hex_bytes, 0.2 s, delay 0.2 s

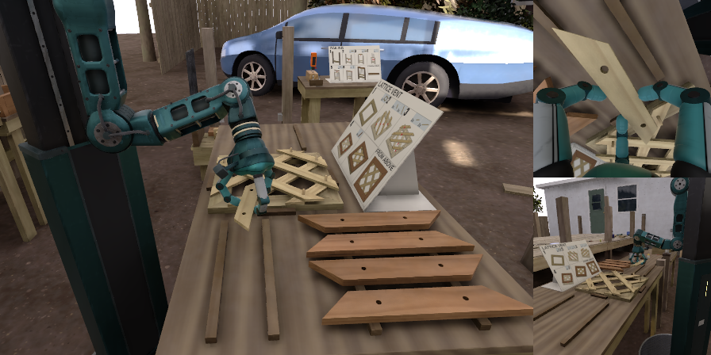R -38 390 642, 0 100 -1, -40 1 91, 47, tips 0 -32 138, 29 17 138, -27 15 137. Base. Camera 1321, -1 45 90, 100 1 0

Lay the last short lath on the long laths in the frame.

7449DD8228027F6549C7C800800800800800800800800800800800800
